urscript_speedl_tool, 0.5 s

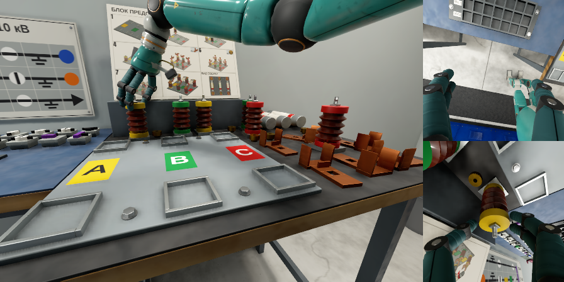R -213 34 482, -44 89 11, -23 1 -97, 55, tips 0 -36 145, 12 35 147, -12 35 147. L -535 -154 59, 0 100 0, 89 0 46, 126, tips 0 75 145, 12 -74 147, -12 -74 147. Base. Camera 144, 0 30 96, 100 0 0

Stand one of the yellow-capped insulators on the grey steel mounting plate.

speedl(in_tool([0.002, 0.000, 0.004, 0.00, 0.00, 0.00]), a=5) # right
rq_move(197) # right
set_thumb([0.000, 0.066, -0.025]) # right
set_index([0.000, -0.053, -0.018]) # right
set_middle([0.000, -0.054, -0.018]) # right
speedl(in_tool([0.000, 0.000, 0.000, 0.00, 0.00, 0.00]), a=5) # left
rq_move(0) # left
set_thumb([0.000, 0.000, 0.000]) # left
set_index([0.000, 0.000, 0.000]) # left
set_middle([0.000, 0.000, 0.000]) # left
set_base([0.000, 0.000, 0.000])
